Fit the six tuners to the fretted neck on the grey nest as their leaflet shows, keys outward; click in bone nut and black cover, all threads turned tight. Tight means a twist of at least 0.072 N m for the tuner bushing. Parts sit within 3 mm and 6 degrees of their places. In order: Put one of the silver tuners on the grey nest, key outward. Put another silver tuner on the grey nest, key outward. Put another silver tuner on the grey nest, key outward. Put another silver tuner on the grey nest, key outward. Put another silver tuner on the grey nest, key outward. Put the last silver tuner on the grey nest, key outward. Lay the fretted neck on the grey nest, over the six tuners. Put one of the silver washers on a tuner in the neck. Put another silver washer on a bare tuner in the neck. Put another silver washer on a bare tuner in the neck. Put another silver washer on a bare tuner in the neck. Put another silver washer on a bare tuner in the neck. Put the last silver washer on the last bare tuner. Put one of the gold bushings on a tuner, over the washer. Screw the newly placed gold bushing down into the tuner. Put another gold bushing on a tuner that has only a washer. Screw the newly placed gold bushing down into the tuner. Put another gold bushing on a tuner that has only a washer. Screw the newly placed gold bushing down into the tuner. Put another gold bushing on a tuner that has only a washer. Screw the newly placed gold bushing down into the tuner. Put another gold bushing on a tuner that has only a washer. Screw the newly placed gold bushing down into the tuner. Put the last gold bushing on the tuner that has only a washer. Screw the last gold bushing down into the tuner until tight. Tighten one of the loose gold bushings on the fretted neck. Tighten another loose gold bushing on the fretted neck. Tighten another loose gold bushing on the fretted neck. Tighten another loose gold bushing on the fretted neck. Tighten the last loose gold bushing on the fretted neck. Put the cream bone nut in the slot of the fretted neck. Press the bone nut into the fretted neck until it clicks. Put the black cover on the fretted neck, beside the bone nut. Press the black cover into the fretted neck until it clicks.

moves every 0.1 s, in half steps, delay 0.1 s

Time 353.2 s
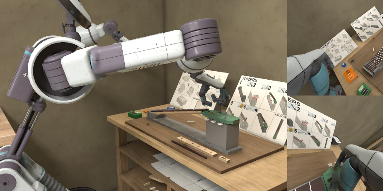C513 R580591586505600497597495476011t524536633i526581635m508554592e544510482 L478553721500600500407500464042t522484647i521399648m509445593e343530716

R552522591504446502500
R550520589504446502500e509520535
R550522591504446502500m500500501e508518539
R552522591504446502500e508522541
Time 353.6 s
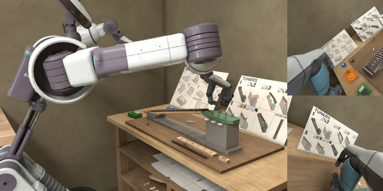C513 R591595605502600499599498515011t524536633i526581635m508554592e546513490 L478552721500600500407500464042t522484647i521399648m509445593e343529716

R552526591502446502500
R550532589502446500500
R547544583504448500500
R538564568504452502500e505554551
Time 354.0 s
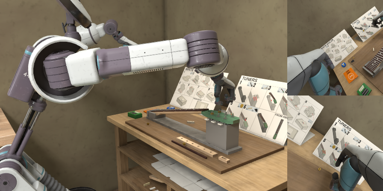C513 R602601624501600499585500552011t524536633i526581635m508554593e548519501 L478553721500600500407500464042t522484647i521399648m509445593e343529716

R528584549502460502500e504562547
R514594525502472500500e502562526
R505590509504482500500e501558512
R500570500e500542504
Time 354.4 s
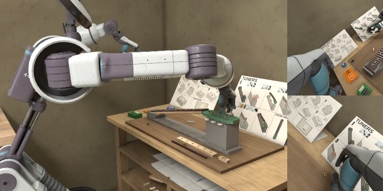C513 R607618633499600499569501572011t524536633i526581635m508554593e549531512 L478553721500600500407500464042t522484647i521399648m509445593e343529716

R500548498502498498500
R500526498
hold
hold
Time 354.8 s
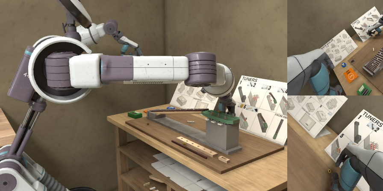C513 R607627633500600500567500574011t524536633i526581635m508554593e549537513 L478552721500600500407500464042t522484647i521399648m509445593e343529716

hold
R493510507
R487520513
R487524513
R493520507
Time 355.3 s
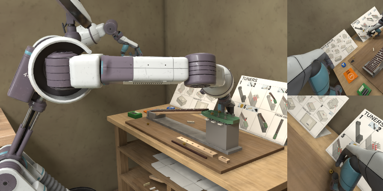C513 R606629634500600500567500574011t524536633i526581635m508554593e549539514 L478552721500600500407500464042t522484647i521399648m509445593e343529716

R498518504
R500516500
R500510500
hold
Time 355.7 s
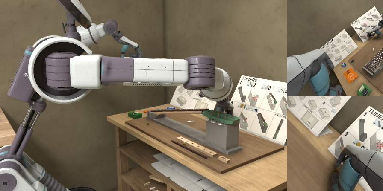C513 R605633635500600500568500574011t524536633i526581635m508554593e548541515 L478552721500600500407500464042t522484647i521399648m509445593e343529716

hold
Rt500501500i500498500
Rt500504500i501495500
Rt500504500
Rt500503500i501495500
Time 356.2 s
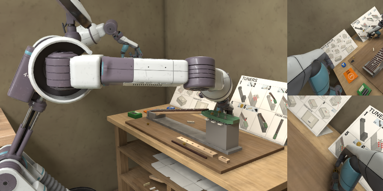C513 R605634635500600500568500574009t524537633i526579635m508554593e548542515 L478552721500600500407500464042t522484647i521399648m509445593e343529716

Ri500495500
Rt500502500i500495500
Rt500503500i500495500
Rt500504500i501495500
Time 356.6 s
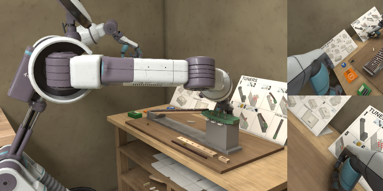C513 R605634635500600500568500574002t524541633i527573635m508554593e548542515 L478552721500600500407500464042t522484647i521399648m509445593e343529716

Rt500504500i501495500
Rt500500499i500499499
Rt500502498i500497498m500500498
Rt500503498m501499496
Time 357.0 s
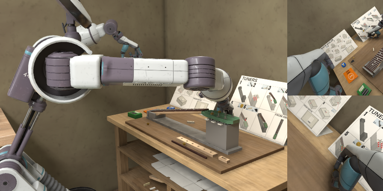C513 R605633635500600500568500574000t524542634i527570636m508554593e548541515 L478552721500600500407500464042t522484647i521399648m509445593e343529716

Rt501504498i501496498
Rm500500496
Rm500500496
Rm500500496
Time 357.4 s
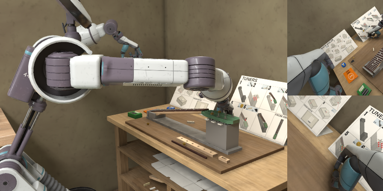C513 R605634635500600500568500574000t524542633i527570636m509553589e548542515 L478552721500600500407500464042t522484647i521399648m509445593e343529716

Rm500500496
R500496500
R500472500m500501497e502478498
R500442498500498500500e503462490
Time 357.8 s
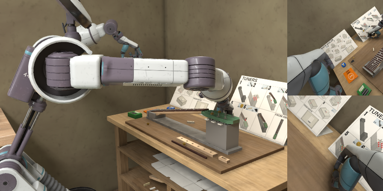C513 R605633635500600500568500574000t524542633i527570636m509553583e548541515 L478552721500600500407500464042t522484647i521399648m509445593e343529716

R497414486500496500500e503450470
R491408467500490500500e503450450
R487418441500482500500e499454422
R482436416500474502500
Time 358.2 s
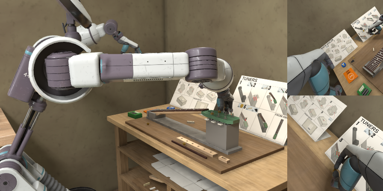C513 R604618632501600500565500576000t524542633i527570636m509554582e549532509 L478553721500600500407500464042t522484647i521399648m509445593e343529716

R479448402500468504500
R479450400500466504500
R479452400500464502500e481494396
R477452399500464502500e477494399
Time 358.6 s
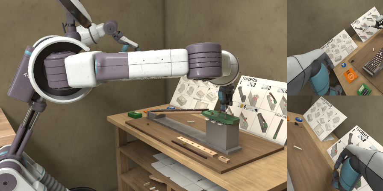C513 R600605613501600500547499588000t524542633i527570636m509554582e547527487 L478552721500600500407500464042t522484647i521399648m509445593e343529716

R477452399500464504500
R477452399498464504500
R479454400498464504500
R479456404500464504500e472502431
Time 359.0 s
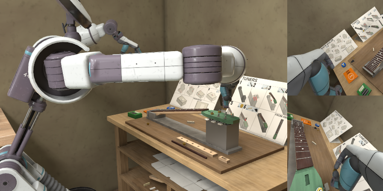C513 R595595592501600500523499597000t524542633i527570636m509554582e541527466 L478552721500600500407500464042t522484647i521399648m509445593e343529716

R482466416500466504500
R486482434500470504500
R492512461498478504500
R497530484498486502500
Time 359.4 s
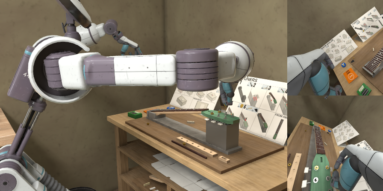C513 R590587575501600501498499600000t524542633i527570636m509554582e536529453 L478552721500600500407500464042t522484647i521399648m509445593e343529716

R500526498
R500512500498498502500
hold
hold
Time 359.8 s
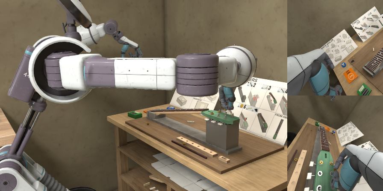C513 R590592573500600500492500600000t524542633i527570636m509554582e536531453 L478553721500600500407500464042t522484647i521399648m509445593e343529716

R500500498500500502500
R502502498500500504500
R502504498
R500504500
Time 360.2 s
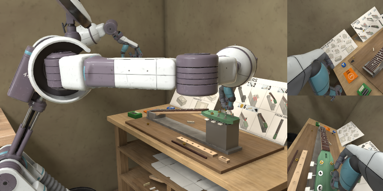C513 R590592572499600500492500600000t524542633i527570636m509554582e536531453 L478552721500600500407500464042t522484647i521399648m509445593e343529716

R498506500
R498506500
R500506498
hold
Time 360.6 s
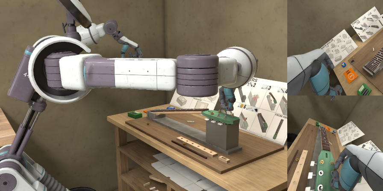C513 R590593572498600500492500600000t524542633i527570636m509554582e536532453 L478552721500600500407500464042t522484647i521399648m509445593e343529716

hold
R500500500
R500496500
R502496500
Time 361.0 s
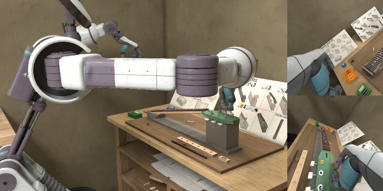C513 R590593572498600499492500600000t524542633i527570635m509554582e536532453 L478553721500600500407500464042t522484647i521399648m509445593e343529716

R504496498
R502500498
R500504500
R500506500
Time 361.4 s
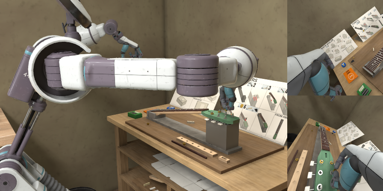C513 R590592572498600500492500600000t524542633i527570635m509554582e536532453 L478552721500600500407500464042t522484647i521399648m509445593e343529716

R500506500e500496500
R500504500e500494500
hold
hold
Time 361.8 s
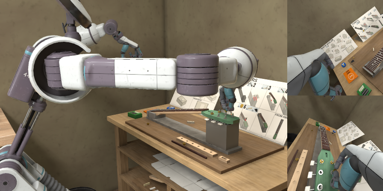C513 R590593572498600499492500600000t524542633i528569635m509554582e536531454 L478552721500600500407500464042t522484647i521399648m509445593e343529716

R502500500
R500496500
R500496500
R502496502
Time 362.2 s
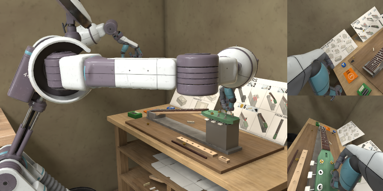C513 R590593572498600499492500600000t524542633i528570635m509554582e536531454 L478553721500600500407500464042t522484647i521399648m509445593e343529716

R502500502
hold
R500506500
R500506500
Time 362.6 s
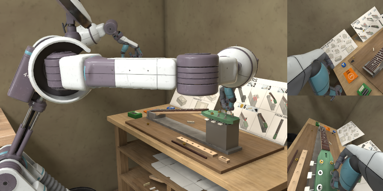C513 R590593572498600499492500600000t524542633i528570635m509554582e536531454 L478552721500600500407500464042t522484647i521399648m509445593e343529716

hold
R500502500
hold
hold
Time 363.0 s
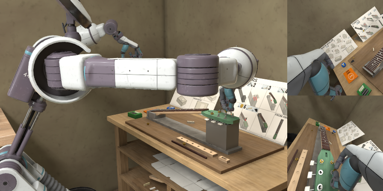C513 R590593572498600499492500600000t524542633i528569635m509554582e536532454 L478552721500600500407500464042t522484647i521399648m509445593e343529716

R500506500t501505499i501495498m500501499
R500510500t501506498i501494497m500501498
R500512500
R500510500t501507498
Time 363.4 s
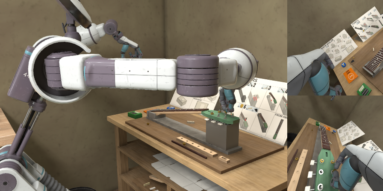C513 R590595572498600499492500600000t524542634i528569636m509555580e536532454 L478552721500600500407500464042t522484647i521399648m509445593e343529716

R500508500m500501499
R500506500500504500500
R500504498500528498500t501506497m500500499
R500504496500554498500e481474464
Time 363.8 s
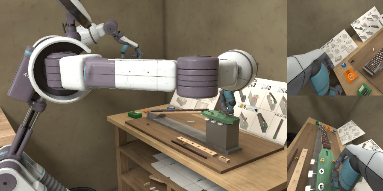C513 R590596572498600500493500600000t525542634i527569636m509556579e536533454 L478552721500600500407500464042t522484647i521399648m509445593e343529716

R500502496500566500500
R500502496500566500500
R498502498500564498500
R498502498500564498500
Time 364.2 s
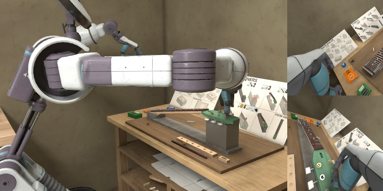C513 R590596572498600500535501593000t525542634i528569636m509556578e533527448 L478552721500600500407500464042t522484647i521399648m509445593e343530716

R498502496500564498500
R498502498500564498500
R496502498500568498500
R496502498498576498500
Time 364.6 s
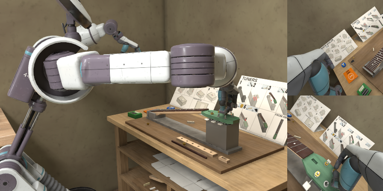C513 R590596571498600501574501567000t524542634i527569636m509556578e532525446 L478552721500600500407500464042t522484647i521399648m509445593e343530716

R496502498498582498500e524496546
R496502500498590498500
R496502500496598498500e539494584
R496502502496602500500e541494598
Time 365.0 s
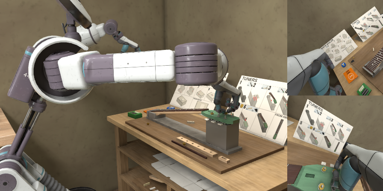C513 R590596570499600503599501514000t525542634i527570636m509556578e536524454 L478552721500600500407500464042t522484647i521399648m509445593e343530716

R496502502496600500500t501505498
R496502502496572498500t500502499i500498499e527502579
R496502502494532497500t501500500i500501500
Rt501499500
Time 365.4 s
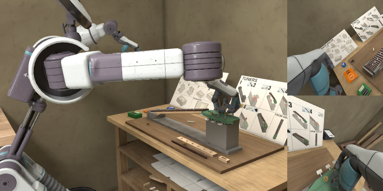C513 R589596570500600503587501450000t524542634i527570636m509556578e543525471 L478553721500600500407500464042t522484647i521399648m509445593e343530716

Ri500501500
R498502500498498502500t500498500i500501500
Rt500497500i500503500
R500500500t500496500i499507500m500499503
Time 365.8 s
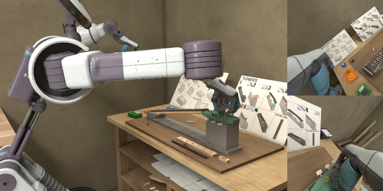C513 R589597570501600501585500448002t525541634i527571636m509556578e544524473 L478552721500600500407500464042t522484647i521399648m509445593e343530716

Rt500498500i499507500m500499507
Rt499500500i499503500m500500507
Rm500500508
R500500502500484500500t500502500m500500508
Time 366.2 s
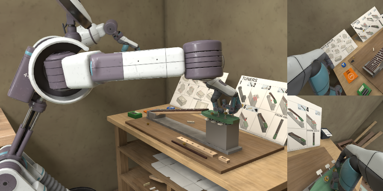C513 R589597570500600501585500448008t524538633i526578636m509555585e544524473 L478552721500600500407500464042t522484647i521399648m509445593e343530716

R502500502500446500500t500504499i500498499m500500505e483494448
R504498500498412502500t500500499i500499500m500500503
R502496498500400502500t500501499i500498499m500500501e463496404
R502500498502400500500t501503499i501496499m500500497
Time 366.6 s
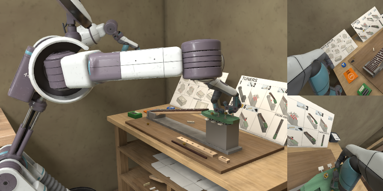C513 R589596571499600499598500481004t524541633i526576635m509555592e541523465 L478553721500600500407500464042t522484647i521399648m509445593e343529716

R504498498504402500500t501505499i501495498m500499496e461504418
R504502500504408502500t500499501i500501501m500499500e468496437
R504498500504420502500m500500503e476494456
R502500500504430500500
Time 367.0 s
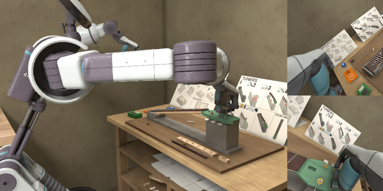C513 R589596571500600498587502550000t525544632i527573634m509554590e534523450 L478552721500600500407500464042t522484647i521399648m509445593e343529716

R502500500506434501500e491504485
R504500500506436503500
R504500502504438502500
R502502504502438502500t500505500i500496500e509538511
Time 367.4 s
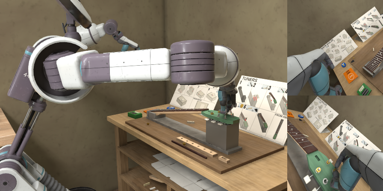C513 R590596571500600499553501585004t524541633i527576635m509554592e532523446 L478552721500600500407500464042t522484647i521399648m509445593e343529716

R502498504502434502500t500506500i501495500e512564517
R500500502502438502500i501495500e516568526
R500502502502462502500t500499499i501495500
R500502502500492502500t500500499i500498499
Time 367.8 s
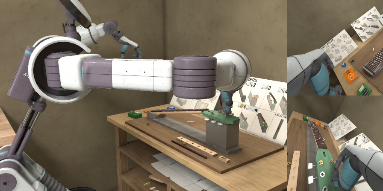C513 R590596572500600500509500600000t525544634i527572636m509554593e534534449 L478552721500600500407500464042t522484647i521399648m509445593e343529716

R500502500500526500500t500504498i500497498m500500498
R500502496500552500500t501507497i501495497m500499496
R498500496500564500500t501508497i501495497
R498500498500564500500i501493497m500500496e488472479
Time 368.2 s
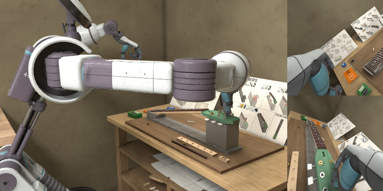C513 R590596572500600500523500597000t524543633i527571636m509554590e533533448 L478553721500600500407500464042t522484647i521399648m509445593e343529716

R498502498500564498500i501493496m500500496e493466489
R498502498498566498500m500500496
R496502498498568498500m500500496
R496502498500572498500e509492515
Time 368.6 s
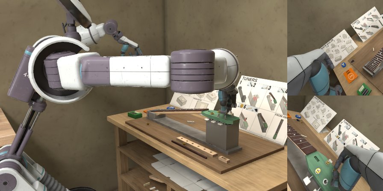C513 R590596571499600500565501576000t525544634i527571636m509554585e532528446 L478552721500600500407500464042t522484647i521399648m509445593e343529716

R496502500500578498500m500500496
R496502500498584498500
R496502500496592500500e534494567
R496502500496598500500m500502498
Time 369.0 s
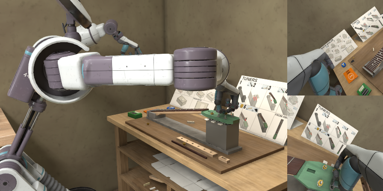C513 R590596571499600501596500529000t525544634i527571636m509554581e535527451 L478552721500600500407500464042t522484647i521399648m509445593e343529716

R496502502496602498500e541496600
R494500501496598498500t500506497i501494497m500501499
R496500502494566499500t500502499i500498499m500499501
Rt500499500i500501500
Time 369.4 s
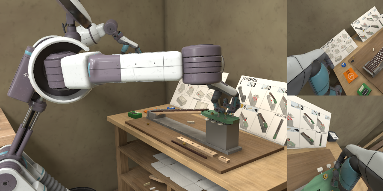C513 R589596570500600502591501458000t525544633i527571636m509556579e542527469 L478553721500600500407500464042t522484647i521399648m509445593e343529716

R500500500496470500500m500499501e494492481
R502500500498422500500t501498500i500501500e476488432
R502500498500400502500t500498500i500501500
R502498496502398502500t500497500i500503500e459500402
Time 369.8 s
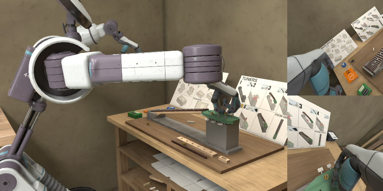C513 R589597571500600499596500472000t525543633i527572636m509554580e542526466 L478553721500600500407500464042t522484647i521399648m509445593e343530716

R502502498502402502500t500499500m500499503
R504500500504408500500i500503500m500499504e464502428
R504500502504416500500i500501500m500500507e473490449
R504500500504424502500t499500500m500501506
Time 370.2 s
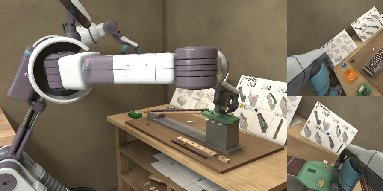C513 R589596571500600498591501542003t526541633i527575636m509553583e534526451 L478552721500600500407500464042t522484647i521399648m509445593e342529716

R502502500504428502500
R504500498504432502500t499500500m500500503e493504487
R504498500504436500500m500500503
R502498504504436500500t500503500i500497500m500500504
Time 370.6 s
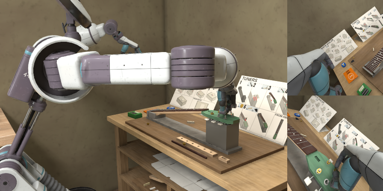C513 R590597571500600498557501582004t525541633i527576636m509554589e532525446 L478552721500600500407500464042t522484647i521399648m509445593e343529716

R500500504502432502500t500505500i500495500
R502500504502432502500i500495500
R502500504502452502500t500499500i501495500
Rt500500499i500499499
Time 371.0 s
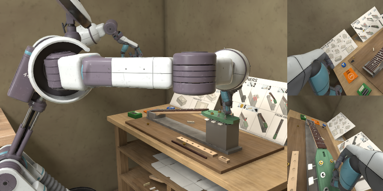C513 R590596572501600500512500599000t524544634i527572636m509554593e534531449 L478552721500600500407500464042t522484647i521399648m509445593e343529716

R500500500500516502500t500503498i501497498m500500498
R500500496500548502500t500505497i500497497m500499496
R498500496500562500500t500505498
R498500498500564498500t501506498i501495498m500500496
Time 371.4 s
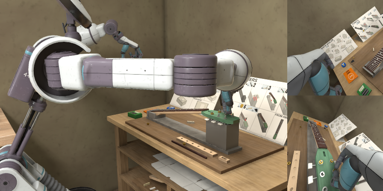C513 R590596572499600500520500598000t524543633i527571635m509554591e533530448 L478553721500600500407500464042t522484647i521399648m509445593e343529716

R498500498500564498500m500500496
R498500498500564500500i501494497m500500496e496480496
R498500498498566500500t500507497i501493496m500500496
R496500500498568498500
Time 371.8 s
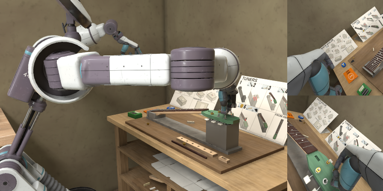C513 R590596571499600500562501578000t525544633i527571636m509553585e532526446 L478552721500600500407500464042t522484647i521399648m509445593e343529716

R496500500498574498500m500500496e514496523
R496500500498580498500
R496500500498588498500e529492557
R496500500498596498500m500502498
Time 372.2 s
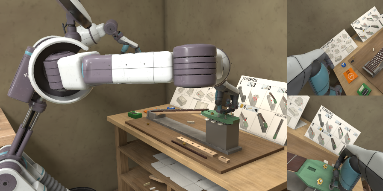C513 R590596571499600501594501535000t524544633i527571636m509554581e534525451 L478553721500600500407500464042t522484647i521399648m509445593e343530716

R496500502496600498500e540494592
R496500502494602499500
R496500502494582499500t500503498i501496498e530500587
R496500504496544500500t500501500i500499500m500499501
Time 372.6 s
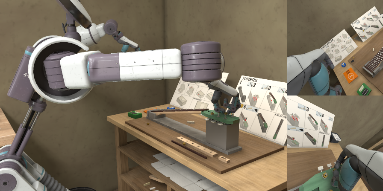C513 R589597570499600502593501465000t524544633i527571636m509556579e542525467 L478553721500600500407500464042t522484647i521399648m509445593e343529716

R498500502496514500500t500499500i500501500
hold
Rt501498500i500502500
Rt500498500
